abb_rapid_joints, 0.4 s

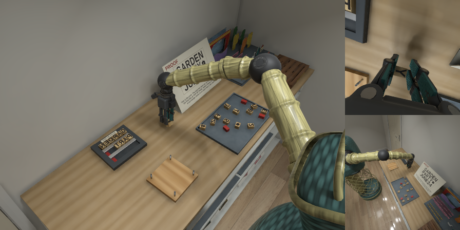R joints 112 35 37 73 -49 -64 13, 874 -363 91, -10 10 -99, 6 -99 -11, 31. Torso joints 697. Base. Camera 124 343 1149, 50 -50 -71, -70 -71 1
MoveAbsJ [111.9,35.5,37.3,73.1,-49.3,-64.1,12.5], vmax, fine, tool0;
g_MoveTo 31.0;
Set_torso [697.0];
Set_base [0.0,0.0,0.0];

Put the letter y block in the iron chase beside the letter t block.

MoveAbsJ [105.4,31.4,49.5,69.9,-49.1,-63.3,-17.1], vmax, fine, tool0;
g_MoveTo 23.3;
Set_torso [696.1];
